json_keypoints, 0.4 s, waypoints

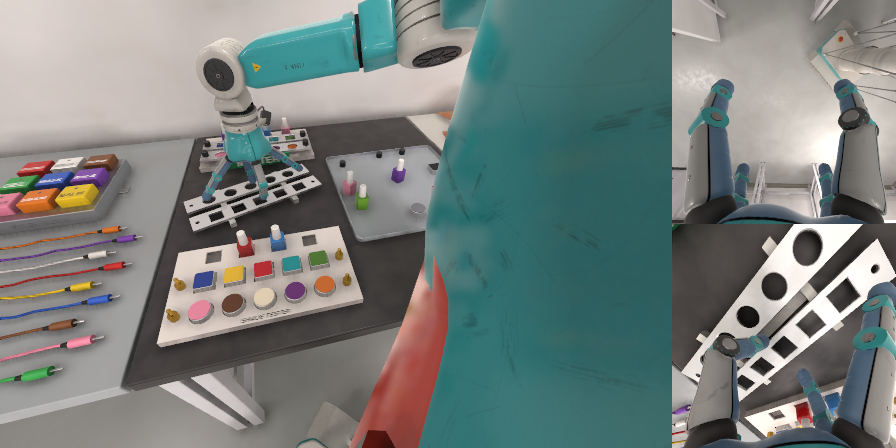R 474 -366 51, 0 1 -100, -88 48 0, 47, tips 0 -30 123, 96 0 109, 0 30 123, -96 0 108. L 350 442 527, 0 0 -100, 0 -100 0, 126, tips 0 73 123, 73 0 123, 0 -73 123, -73 0 123. Base. Head -60 45. Camera 117 -71 375, 35 -61 -71, -87 -50 0
{"right": {"points": [474.4, -367.4, 171.5, 503.8, -382.3, 51.3, 444.8, -350.3, 51.6], "thumb": [0.0, -30.2, 122.9], "index": [96.0, 0.0, 108.7], "middle": [0.0, 30.2, 123.4], "ring": [-96.0, 0.0, 108.3]}, "left": {"points": [349.7, 441.9, 646.5, 349.6, 368.9, 526.5, 349.5, 515.0, 526.5], "thumb": [0.0, 72.7, 123.1], "index": [72.8, 0.0, 123.1], "middle": [0.0, -72.8, 123.1], "ring": [-72.8, 0.0, 123.1]}, "base": [0.0, 0.0, 0.000], "head": [-1.047, 0.784]}

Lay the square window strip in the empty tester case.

{"right": {"points": [472.7, -363.3, 138.7, 502.1, -379.7, 18.8, 443.3, -347.8, 18.7], "thumb": [0.0, -30.3, 122.9], "index": [96.0, 0.0, 108.6], "middle": [0.0, 30.3, 123.3], "ring": [-96.0, 0.0, 108.4]}, "left": {"points": [349.5, 442.0, 646.6, 349.4, 368.9, 526.6, 349.4, 515.0, 526.5]}, "base": [0.0, -0.1, 0.000]}
